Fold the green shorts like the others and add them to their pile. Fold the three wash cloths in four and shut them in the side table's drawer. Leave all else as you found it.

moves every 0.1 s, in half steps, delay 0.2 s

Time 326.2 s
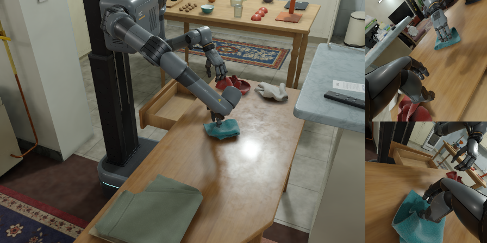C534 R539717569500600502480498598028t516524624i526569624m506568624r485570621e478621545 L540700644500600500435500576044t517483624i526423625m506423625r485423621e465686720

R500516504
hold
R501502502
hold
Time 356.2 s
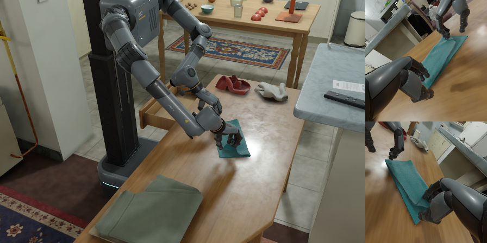C534 R545716526503600503582495558034t517521624i526572625m506572625r485572621e456621532 L531717579505600499405505531034t516478624i526428625m506428624r485428621e524655676

R507476510488490512500 L512482523500520500500
R510474513487488515500 L516480526500522500500
R511480515486486517500 L516482528498524501500
R514488522484486518500 L518482525498526501500
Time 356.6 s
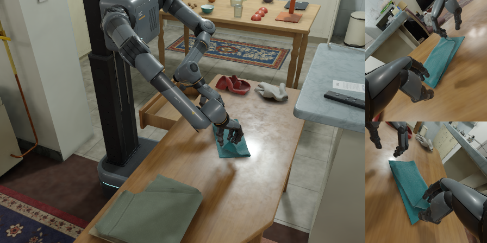C534 R545711528496600496578506563034t517521624i526572625m506572625r485572621e460616533 L534714583505600499410505543035t516479624i526427625m506427624r485427621e529652681

R520494531484486518500 L519484522500526500500
R526498534483486516500 L516488517500524500500
R527502536483486516500e546508530 L516492512498524501500
R521506528485488515500e538516527 L515496509498528501500
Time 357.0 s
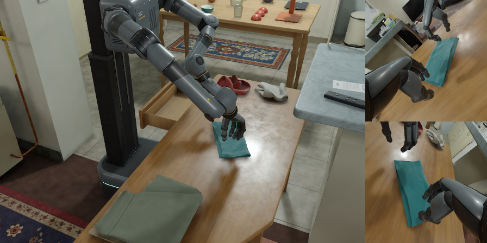C534 R549709532484597483569523569034t517521624i526572625m506572625r485572621e469611538 L537710587505600497420506559035t516479624i526427625m506427624r485427621e534647691

R513514514487490515500e532518528 L513500505496530502500
R505526507 L514502503496532502500
R500538504 L516502502497532503500
R499534498 L518500501497532503500e513470510
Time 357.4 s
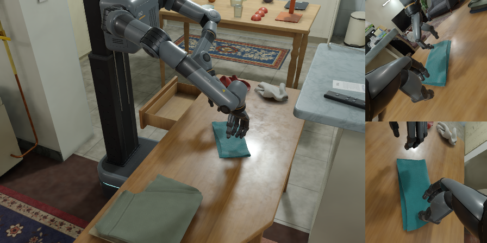C534 R552711536476593471560537571034t517521624i526572625m506572625r485572621e478613544 L540709588503600494434506575035t516479624i526427625m506427624r485427621e537643697

R497526493 L516502502495532504500e512470508
R489516481 L518502501495532502500e511472504
R482512469 L520502502495532502500
R481508460 L521502497495532502500
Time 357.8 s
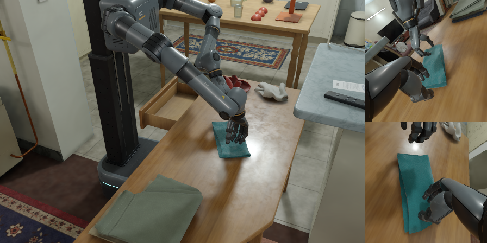C534 R552718535476593472560537571034t517521624i526572625m506572625r485572621e479618546 L543709588499600492454507588035t516479624i526427625m506427624r485427621e539638701

R480506459 L521504497497532503500
R481504460 L521504497497532503500
R482502464 L521504497497532503500
R482504469 L521508497497532503500
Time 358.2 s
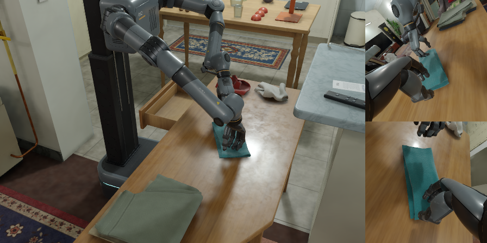C534 R547719525476593472560537571034t517521624i526572625m506572625r485572621e476621544 L548710587495599489480510597035t516479624i526427625m506427624r485427621e542627698

R483502470 L524508496495530502500e489390391
R483502470 L533504496494528501500e469404374
R482500475 L537502495496530500500e463454396
R481494482503506497500 L533504495496532502500e471506430
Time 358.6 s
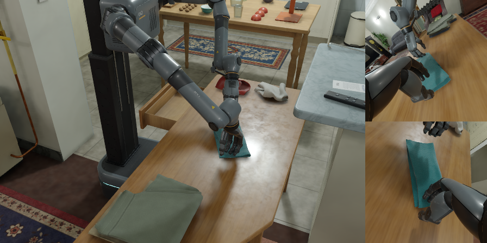C534 R544720519476593471560537571034t517521624i526572625m506572625r485572621e474623543 L552711586491599487500513599035t516479624i526427625m506427624r485427621e542611684

R482486488506514493500 L526508495497532503500e479536452
R481478491508518492500 L524512496497530503500e485558470
R481470495509518492500 L521510493497528503500e485568480
R484472498508514492500 L518508492497522503500e483568486
